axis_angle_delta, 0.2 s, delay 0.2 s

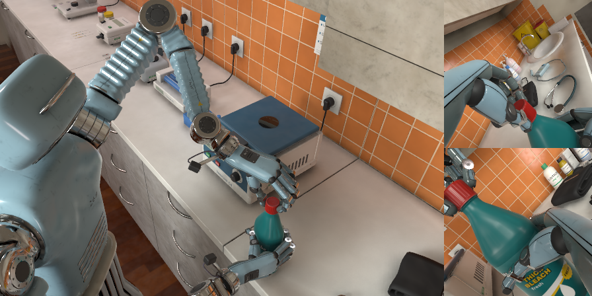R 502 145 129, -18 98 -11, 98 18 1, 69, tips 16 49 128, 24 133 128, 6 134 127, -12 137 122, -27 151 107. L 511 139 261, 19 -7 -98, -92 33 -20, 28, tips 17 -67 128, 25 -112 128, 6 -110 127, -11 -105 122, -27 -107 106. Camera 470 -483 972, -10 75 -66, 99 13 0

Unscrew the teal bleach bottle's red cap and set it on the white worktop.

right position: 0.1 0.0 0.0; rotation: 0.14 0.94 -0.32 0.4; gripper: 5.4; thumb: 0.0 1.7 -0.1; index: -0.1 -1.7 0.0; middle: 0.0 -1.0 -0.1; ring: 0.0 -0.5 0.0; little: 0.0 -0.1 0.1
left position: 0.1 -0.2 0.1; rotation: 0.01 -0.02 1.00 14.2; gripper: 3.0; thumb: 0.0 0.2 0.0; index: 0.0 -0.2 0.0; middle: 0.0 -0.2 0.0; ring: 0.0 -0.2 0.0; little: 0.0 -0.2 0.0
